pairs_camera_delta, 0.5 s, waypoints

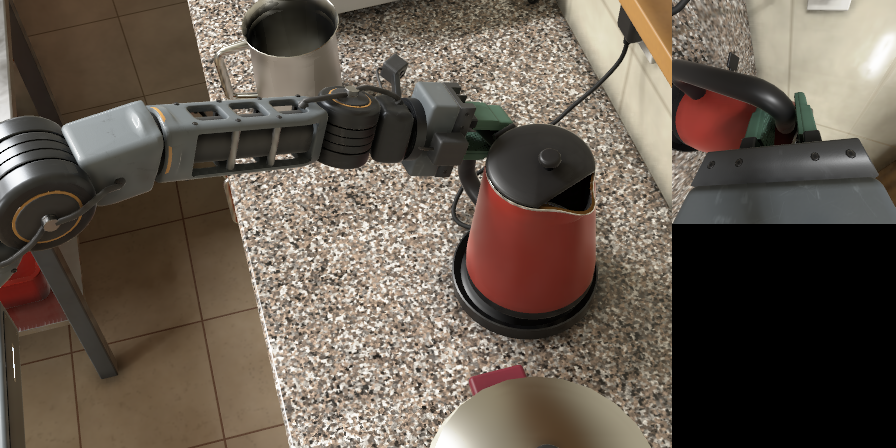R 180 -107 1199, 92 -1 40, 25 -77 -59, 27. Camera 1121, -8 -59 -80

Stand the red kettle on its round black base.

position x=+0 y=+8 z=+9 rotation rx=-1.2 ry=+1.0 rz=-0.5 grip=-27
